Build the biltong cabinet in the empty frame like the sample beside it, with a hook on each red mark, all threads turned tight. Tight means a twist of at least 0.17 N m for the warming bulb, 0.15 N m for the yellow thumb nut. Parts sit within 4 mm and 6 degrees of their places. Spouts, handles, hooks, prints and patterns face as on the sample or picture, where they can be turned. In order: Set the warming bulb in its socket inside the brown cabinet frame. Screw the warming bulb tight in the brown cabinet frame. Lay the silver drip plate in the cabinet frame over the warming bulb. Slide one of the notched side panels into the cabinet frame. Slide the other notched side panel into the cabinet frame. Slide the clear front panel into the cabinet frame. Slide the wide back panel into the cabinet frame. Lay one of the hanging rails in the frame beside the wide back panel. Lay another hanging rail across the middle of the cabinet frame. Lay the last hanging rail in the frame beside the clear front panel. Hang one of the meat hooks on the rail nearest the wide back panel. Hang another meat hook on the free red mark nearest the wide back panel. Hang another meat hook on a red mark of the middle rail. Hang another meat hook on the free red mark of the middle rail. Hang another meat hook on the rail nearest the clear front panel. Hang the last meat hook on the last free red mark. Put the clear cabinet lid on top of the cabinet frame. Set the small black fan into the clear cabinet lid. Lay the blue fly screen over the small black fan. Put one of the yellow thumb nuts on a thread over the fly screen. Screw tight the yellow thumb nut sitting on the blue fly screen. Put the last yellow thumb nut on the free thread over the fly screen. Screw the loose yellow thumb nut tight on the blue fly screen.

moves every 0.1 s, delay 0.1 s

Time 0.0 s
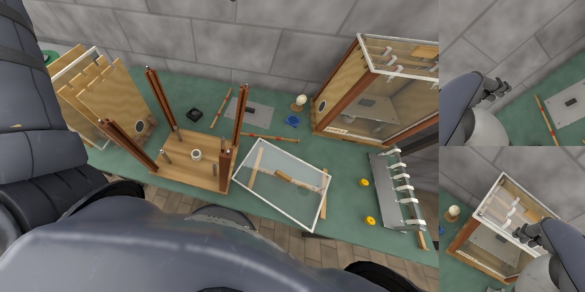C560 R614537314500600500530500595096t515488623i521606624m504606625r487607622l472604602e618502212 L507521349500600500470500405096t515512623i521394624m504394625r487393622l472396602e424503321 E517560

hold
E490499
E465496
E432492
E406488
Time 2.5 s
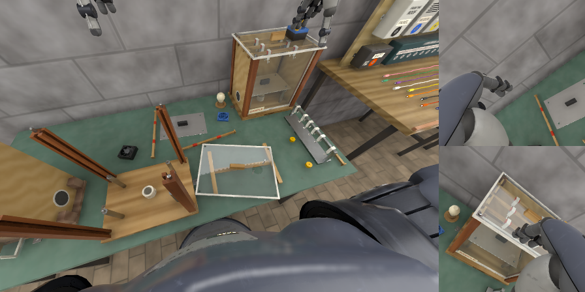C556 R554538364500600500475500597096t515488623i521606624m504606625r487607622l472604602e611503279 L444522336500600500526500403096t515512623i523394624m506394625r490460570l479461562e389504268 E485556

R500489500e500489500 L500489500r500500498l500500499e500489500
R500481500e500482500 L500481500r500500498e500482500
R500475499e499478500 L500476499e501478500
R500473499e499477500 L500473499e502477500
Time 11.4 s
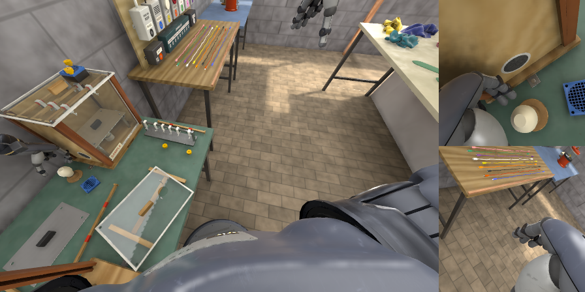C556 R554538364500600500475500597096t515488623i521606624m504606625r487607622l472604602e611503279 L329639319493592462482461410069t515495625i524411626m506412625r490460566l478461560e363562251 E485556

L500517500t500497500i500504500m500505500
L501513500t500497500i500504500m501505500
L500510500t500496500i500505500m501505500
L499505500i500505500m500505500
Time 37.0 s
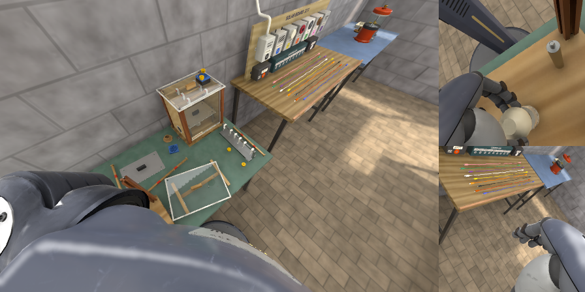C556 R619537306500600500536500593096t515488623i521606624m504606625r487607622l472604602e616502204 L403681257474592530439461569035t514481624i524431626m506431625r490457556l478458551e405587197 E521556

L497500500500544500500e504501498
L498500500500528500500e504501498
hold
hold
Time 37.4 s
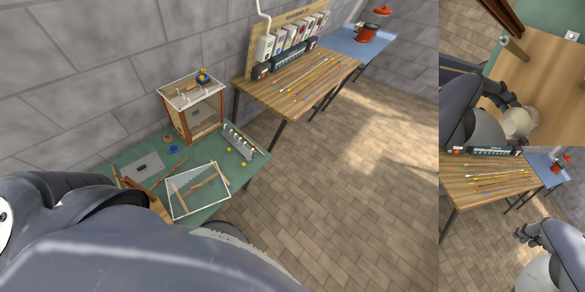C556 R619537306500600500536500593096t515488623i521606624m504606625r487607622l472604602e616503204 L402682257492592538480461590035t514481624i524431626m506431625r490457556l478458551e406587196 E521556

L500500501500500501500
hold
hold
Lt501483496i499510497m500509497
L500500501500498500500t500494499i500503499m500503499
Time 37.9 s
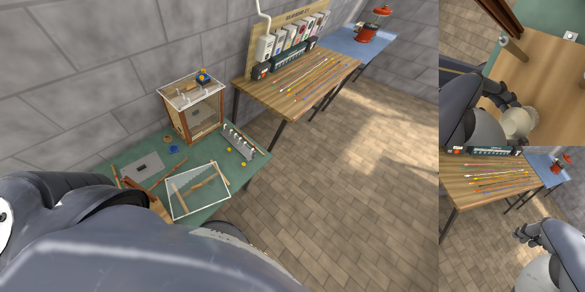C556 R619537306500600500536500593096t515488623i521606624m504606625r487607622l472604602e616503204 L402682257491592538481461590035t514481624i524431626m506431625r490457556l478458551e406587196 E521556

L501500501500489500500t500501500i500499500m500499500e499500500
L502500501501478500500t500502500i499498500m500498500e497499501
L503500502501464500500t500503500i499497500m500497500
L503500503500453500500t500504500i500496500m500496500
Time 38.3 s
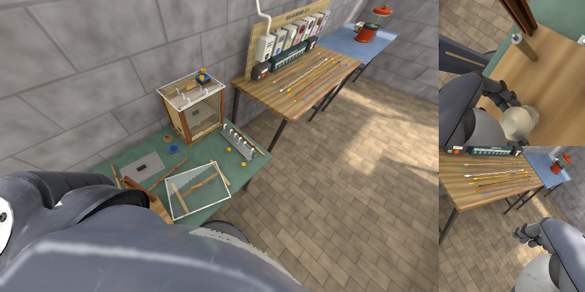C556 R619537306500600500536500593096t515488623i521606624m504606625r487607622l472604602e616502204 L403681257483592535461461583040t514483624i524429626m506428625r490457556l478458551e406587196 E521556

L503500503500448500500t501505500i500490500m500492500r500500503l501502503
L503500503500448500500t501501500m500494500r500501503l500501503e529516497
L502500503500448500500i500496499r500502507l501502505e516507498
L501500503500448500500r500500504l500501503e505499497
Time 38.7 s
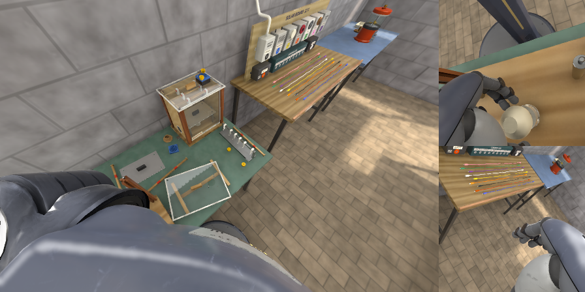C556 R619537306500600500536500593096t515488623i521606624m504606625r487607622l472604602e616503204 L403681258463592514414461533052t515487624i524419626m506421625r490458558l478459554e417595195 E521556

L499500504500447500500r500500503e501495496
L499500504500447500500i500501500r500500502l500500502e499493496
L498500503500448500500r500500502e498491495
L498500503500448500500r500500502e500491494
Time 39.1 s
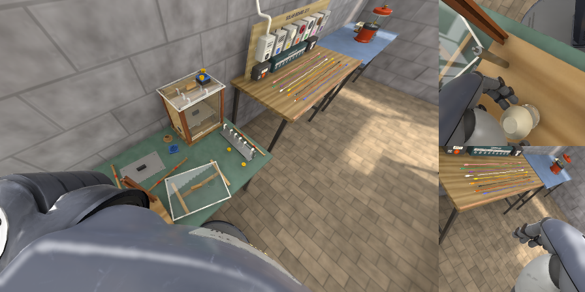C556 R619537306500600500536500593096t515488623i521606624m504606625r487607622l472604602e616502204 L403681258465592484416461462051t515486624i524421625m506420625r490459563l478460557e418593193 E521556

L497500503500447501500r500500502l501500502e500490494
L497500502500447501500e499489494
L497500502500447500500e501490494
L496499501500447500500r500501501e506494495
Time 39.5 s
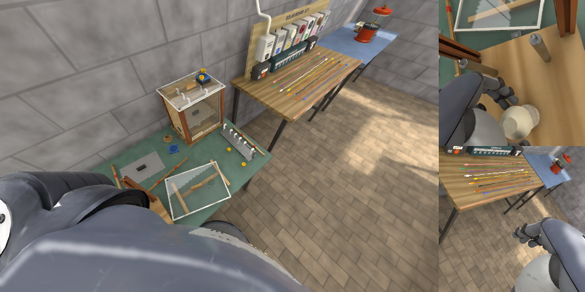C556 R619537306500600500536500593096t515488623i521606624m504606625r487607622l472604602e616502204 L402681259486592463468461414050t515486624i524421625m506420625r490459565l479461559e418589191 E521556

L496500500500448500500e511498495
L496500499500448500500e514501495
L497500498500447500500e514502496
L497500497500447500500e513502497
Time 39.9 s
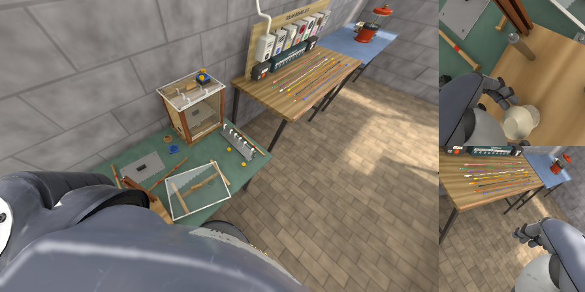C556 R619537306500600500536500593096t515488623i521606624m504606625r487607622l472604602e616502204 L402681259516592464537461416050t515486624i524421625m506420625r490460566l479460559e421588189 E521556

L497500497500447501500e510503499
L498500497500447501500e507503500
L499500497500447500500e503503501
L499500496500447500500e498502502
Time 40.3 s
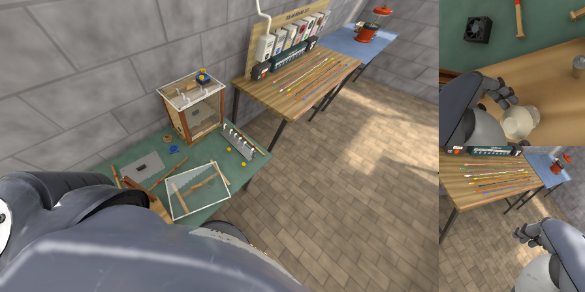C556 R619537306500600500536500593096t515488623i521606624m504606625r487607622l472604602e616503204 L402681258536592486586461467050t515486624i524421625m506420625r490460566l479460559e426589188 E521556

L499500497500447500500e493502503
L500500497500447500500e489502505
L501500497500447500500e485502506
L502500497500449500500e483501506
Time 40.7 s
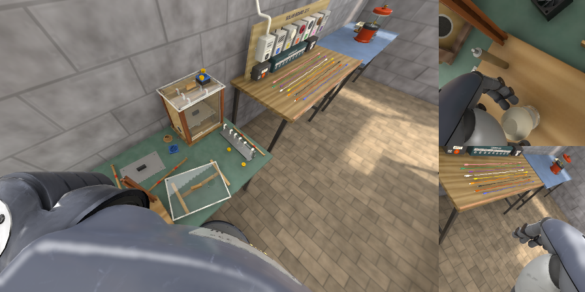C556 R619538306500600500536500593096t515488623i521606624m504606625r487607622l472604602e616503204 L401682258535592516584461537050t515486624i524421625m506420625r490460566l479460559e424590189 E521556

L502500497499458500500e485501506
L502500498499469500500e488500505
L501500499500483500500
hold
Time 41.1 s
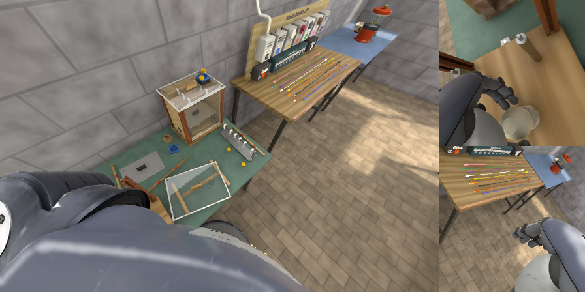C556 R619538306500600500536500593096t515488623i521606624m504606625r487607622l472604602e616503204 L402682257521592532552461576050t515486624i524421625m506420625r490460566l479460559e418590191 E521556

hold
Lt500496500i500504500m500504500
Lt500495500i500505500m500505500
Lt500495500i500505500m500505500
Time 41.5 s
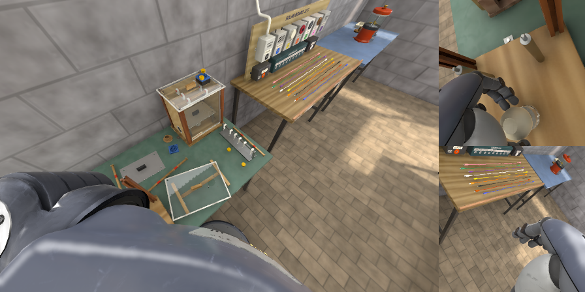C556 R619538306500600500536500593096t515488623i521606624m504606625r487607622l472604602e616503204 L402682257521592533550461577047t515484624i524423625m506422625r490460566l479460559e418590192 E521556

Lt500501500i500505500m500505500
Li500504500m500505500
Lt500501500i500504500m500505500
Li500504500m500505500
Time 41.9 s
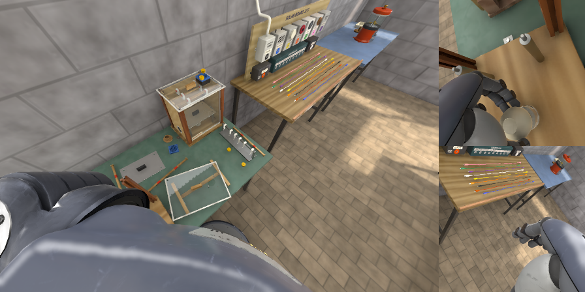C556 R619538306500600500536500593096t515488623i521606624m504606625r487607622l472604602e616503204 L402682257521592533550461577040t515484624i524429625m506429626r490460566l479460559e418590192 E521556

Li500504500m500501500
Lt500494500i499502500m500503499
Lt501485498i499505499m500506498r500500497l500500498
Lt502477495i498509497m500511496
Lt502477495i499510497r500500497l501500497
L500500500500501500500t502476495i499513497m500514496r500500497
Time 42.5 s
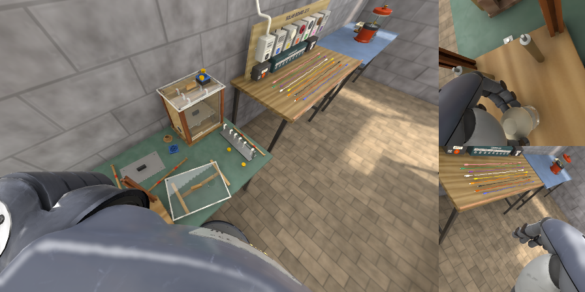C556 R619538306500600500536500593096t515488623i521606624m504606625r487607622l472604602e616503204 L402682257521592533550461577036t515482624i524431625m506430626r490460564l478460558e418590191 E521556

L499500500500508500500l501499498
L498500501500517500500r500500497l500500498
L498500503500530500500t501476494m499513495l500500498e495493498
L498500504500542499500i498511497r500499497l500500498e509498495
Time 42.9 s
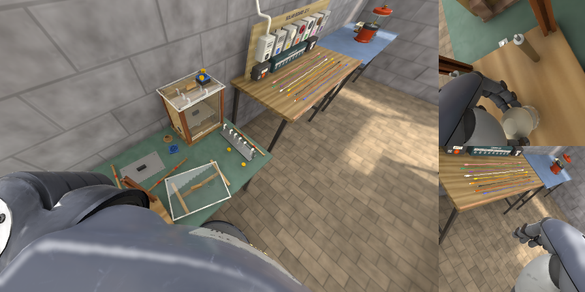C556 R619538306500600500536500593096t515488623i521606624m504606625r487607622l472604602e616503204 L402682257525592530559461571035t515482624i525432625m507431626r490460561l479460555e415589192 E521556

L498500504500548499500e515500493
L499500504501549500500r500499498l500499498e515500494
L500500504501549500500e513499495
L500500504500548500500t502476494r500499498l500499498e510499496
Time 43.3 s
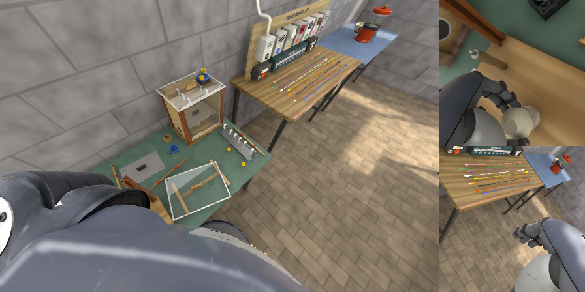C556 R619537306500600500536500593096t515488623i521606624m504606625r487607622l472604602e616503204 L401681258538592508590461518035t515482624i524432625m506431626r490459558l478460553e420588189 E521556

L501501504500548500500e506499498
L502500504500549500500e503499498
L502500503500549499500m500512496r499499499e500499499
L502500502500546499500e498500500
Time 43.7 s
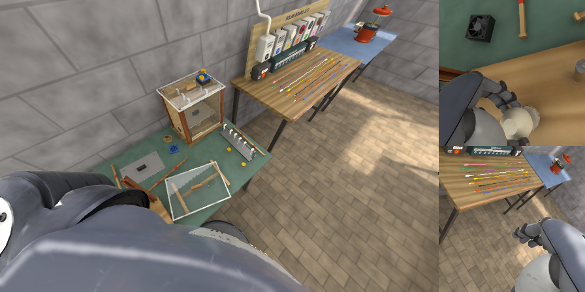C556 R619537306500600500536500593096t515488623i521606624m504606625r487607622l472604602e616503204 L402682259534592481580461454035t515482624i524432625m506432626r490458556l478459551e423588188 E521556

L502500501500529500500
hold
L500500500500502500500
hold
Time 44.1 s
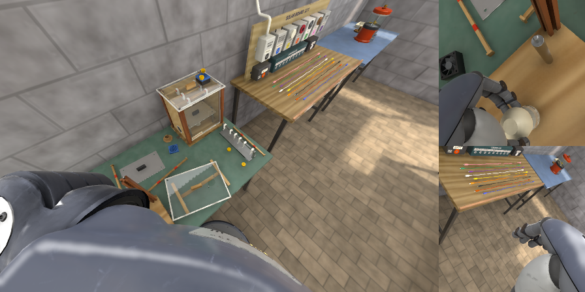C556 R619537306500600500536500593096t515488623i521606624m504606625r487607622l472604602e616503204 L402682259522592468553461425035t515482624i524432625m506432626r489458556l478459551e421587188 E521556

L500500500500501500500e502501500
L500500500500507500500e502501500
L501500500500515499500e498501502
L502500501499528499500e494500502
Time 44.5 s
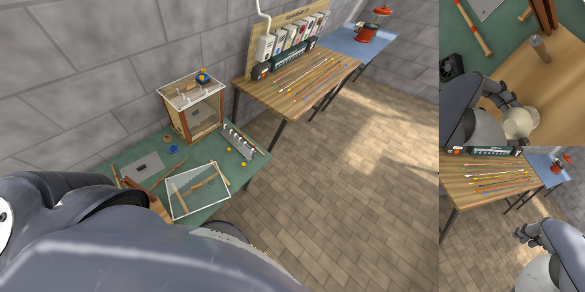C556 R619537306500600500536500593096t515488623i521606624m504606625r487607622l472604602e616503204 L402682259521592468550462422035t515482624i524432625m506432626r489458556l478459551e422587188 E521556

L503500501500540500500e491500503
L504500500500545500500e489499503
L504500499500546500500e488500505
L503500499500546500500e487500506
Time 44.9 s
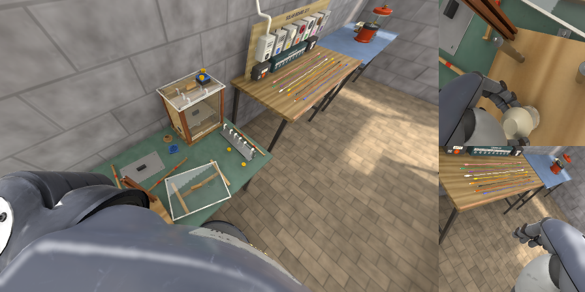C556 R619537306500600500536500593096t515488623i521606624m504606625r487607622l472604602e616503204 L402682259502592461504461408035t515482624i524431625m506431626r489458556l478459551e419587190 E521556

L503500498500546500500e487500506
L503500498500546500500e486500507
L502500497499546500500e485500507
L502500497499546500500e486500507
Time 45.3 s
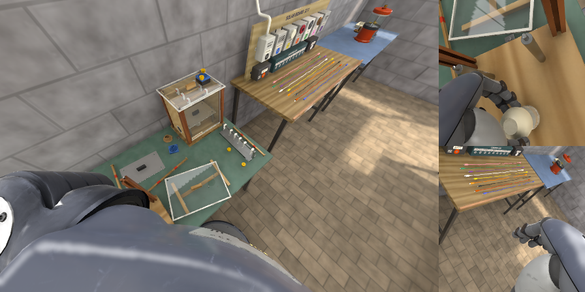C556 R619537306500600500536500593096t515488623i521606624m504606625r487607622l472604602e616503204 L403682259477592469445461426035t516482624i524431625m506431626r489458556l478459551e413587192 E521556

L501500497500546500500t500476495r500499500e487500507
L500500496500545500500e488500507
L500500496500545500500e489500506
L499500496500546500500e490500506
